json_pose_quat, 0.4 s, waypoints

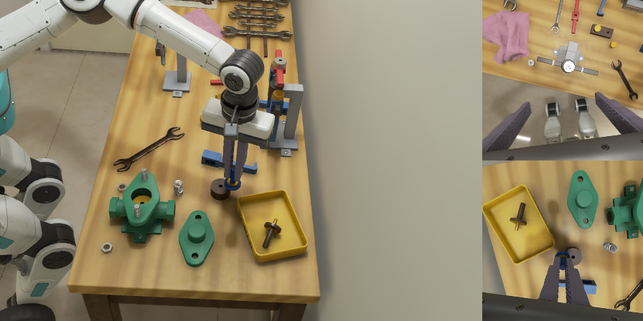R 542 -447 75, 0 0 -100, -77 64 0, 11. L 441 -4 237, 0 0 -100, 0 -100 0, 128. Base. Camera 249 -1085 863, 30 62 -73, 93 -36 7
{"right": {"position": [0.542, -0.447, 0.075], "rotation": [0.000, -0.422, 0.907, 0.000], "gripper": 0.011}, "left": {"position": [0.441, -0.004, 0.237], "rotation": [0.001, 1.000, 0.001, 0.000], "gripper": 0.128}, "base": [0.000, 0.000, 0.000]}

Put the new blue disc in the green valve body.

{"right": {"position": [0.496, -0.446, 0.117], "rotation": [0.000, -0.422, 0.906, 0.000], "gripper": 0.006}}
